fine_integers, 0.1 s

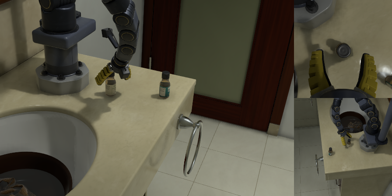R 181 -10 65, -42 34 -84, 64 77 -1, 63. Camera 634 -953 618, -29 81 -51, 93 37 5
18111,-989,6537,-8866,-24390,-2496,6296

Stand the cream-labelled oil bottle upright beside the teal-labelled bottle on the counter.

17134,-156,4456,-8884,-24401,-2521,6159
